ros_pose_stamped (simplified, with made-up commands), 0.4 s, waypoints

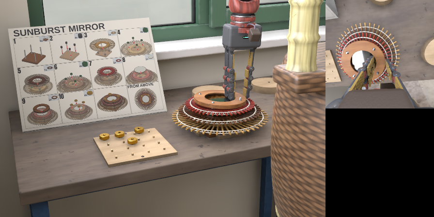R 454 85 98, 0 4 -100, 1 -100 -4, 34. Camera -647 569 474, 92 -23 -33, -25 -97 -3
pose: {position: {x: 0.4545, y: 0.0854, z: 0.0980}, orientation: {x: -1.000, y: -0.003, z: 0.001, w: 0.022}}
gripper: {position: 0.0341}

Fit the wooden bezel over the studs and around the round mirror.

pose: {position: {x: 0.4546, y: 0.0875, z: 0.0966}, orientation: {x: -1.000, y: -0.003, z: 0.000, w: 0.002}}
gripper: {position: 0.0235}
